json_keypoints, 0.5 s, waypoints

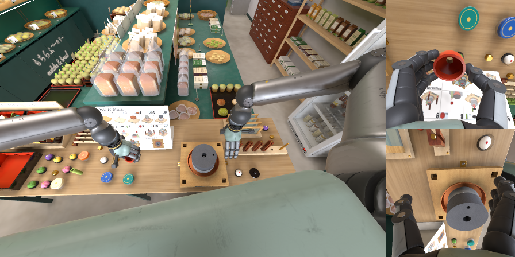R 399 -252 190, 0 -1 -100, -99 13 0, 126, tips 0 -82 141, 23 81 143, 0 81 143, -23 81 143. L 430 261 163, 0 0 -100, 17 99 0, 52, tips 0 33 145, 23 -29 146, 0 -36 147, -23 -29 146. Base. Camera 125 -13 802, 54 -11 -83, -19 -98 0
{"right": {"points": [399.4, -251.6, 310.0, 471.5, -261.9, 189.9, 326.6, -243.0, 190.1], "thumb": [0.0, -82.3, 141.4], "index": [23.0, 80.7, 142.8], "middle": [0.0, 80.7, 143.1], "ring": [-23.0, 80.9, 142.6]}, "left": {"points": [430.3, 261.2, 283.1, 435.9, 296.6, 163.0, 423.6, 225.4, 163.2], "thumb": [0.0, 33.5, 144.6], "index": [23.0, -28.7, 146.0], "middle": [0.0, -36.5, 146.7], "ring": [-23.0, -28.6, 145.9]}, "base": [0.0, 0.0, 0.000]}

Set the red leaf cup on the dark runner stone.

{"right": {"points": [399.2, -252.8, 309.9, 471.4, -263.0, 189.8, 326.5, -244.2, 190.1], "thumb": [0.0, -82.2, 141.5], "index": [23.0, 81.2, 142.4], "middle": [0.0, 80.6, 143.2], "ring": [-23.0, 81.6, 142.8]}, "left": {"points": [446.7, 96.8, 309.3, 451.1, 125.0, 189.2, 440.8, 68.3, 189.3], "thumb": [0.0, 23.5, 142.7], "index": [23.0, -27.2, 145.6], "middle": [0.0, -23.5, 144.7], "ring": [-23.0, -26.2, 145.6]}, "base": [0.0, 0.1, 0.000]}
